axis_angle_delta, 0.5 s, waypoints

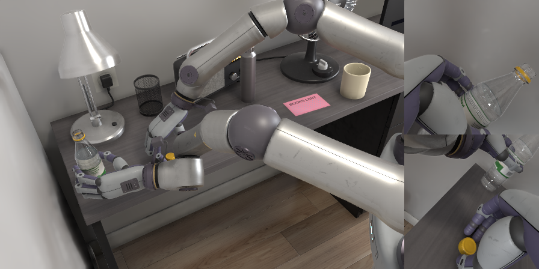R 661 -40 17, 0 -1 -100, 65 76 -1, 31, tips 16 27 137, 25 75 138, 6 74 138, -14 73 134. L 799 122 98, 94 -34 -7, -34 -94 0, 54, tips 17 -14 137, 26 -85 138, 6 -84 138, -15 -84 134. Camera 273 655 745, 29 -71 -64, -94 -33 -7

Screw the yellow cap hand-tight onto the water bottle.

right position: 0.0 0.1 -0.2; rotation: 0.57 0.12 0.81 0.1; gripper: 0.7; thumb: 0.1 1.9 -0.4; index: -0.1 -1.1 -0.2; middle: 0.0 -0.9 -0.2; ring: 0.1 -1.0 0.0
left position: 0.2 0.0 -0.1; rotation: 0.40 0.91 0.11 0.3; gripper: 3.4; thumb: 0.1 -1.9 -0.2; index: -0.1 1.3 -0.2; middle: 0.0 0.5 -0.1; ring: 0.1 0.5 0.0
